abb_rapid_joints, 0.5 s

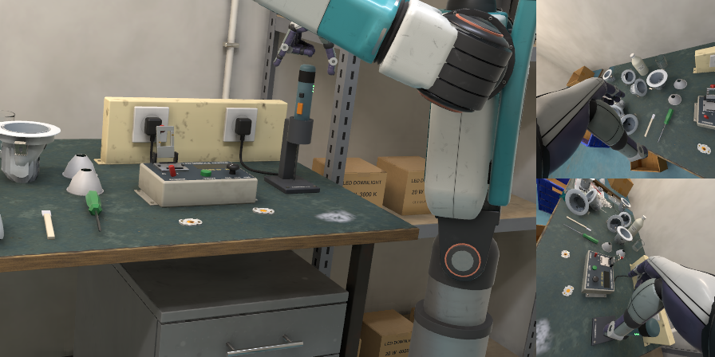R joints -11 71 44 124 84 -86 8, 396 -408 291, 0 0 -100, 97 24 0, 66, tips 15 -10 122, 16 103 119, 6 38 91, -9 34 87, -20 36 82. L joints 112 9 -74 78 68 -98 64, 586 -63 445, 0 0 -100, -100 0 0, 93, tips 15 10 122, 21 -103 119, 4 -105 123, -13 -106 119, -28 -102 98. Torso joints 367. Camera -29 1277 517, 26 -93 -26, -95 -30 11
T_ROB_R: MoveAbsJ [-10.8,71.3,44.1,123.6,83.6,-86.2,8.0], vmax, fine, tool0;
T_ROB_R: g_MoveTo 65.7;
T_ROB_R: Set_thumb [15.0,-10.0,122.0];
T_ROB_R: Set_index [16.1,103.3,118.6];
T_ROB_R: Set_middle [5.8,38.2,91.1];
T_ROB_R: Set_ring [-9.5,33.9,87.3];
T_ROB_R: Set_little [-20.3,36.2,82.3];
T_ROB_L: MoveAbsJ [112.1,9.5,-74.1,77.7,68.4,-97.6,64.2], vmax, fine, tool0;
T_ROB_L: g_MoveTo 93.1;
T_ROB_L: Set_thumb [15.0,9.7,122.0];
T_ROB_L: Set_index [21.2,-103.4,119.0];
T_ROB_L: Set_middle [4.0,-104.9,122.9];
T_ROB_L: Set_ring [-12.5,-105.6,119.4];
T_ROB_L: Set_little [-28.4,-101.5,98.4];
Set_torso [367.4];

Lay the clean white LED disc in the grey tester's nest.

T_ROB_R: MoveAbsJ [-11.8,70.6,41.1,125.9,81.1,-83.2,5.8], vmax, fine, tool0;
T_ROB_R: g_MoveTo 53.9;
T_ROB_R: Set_thumb [15.0,-0.6,122.0];
T_ROB_R: Set_index [15.7,95.5,121.2];
T_ROB_R: Set_middle [6.4,36.8,87.4];
T_ROB_R: Set_ring [-9.0,31.0,77.9];
T_ROB_R: Set_little [-18.1,32.0,70.7];
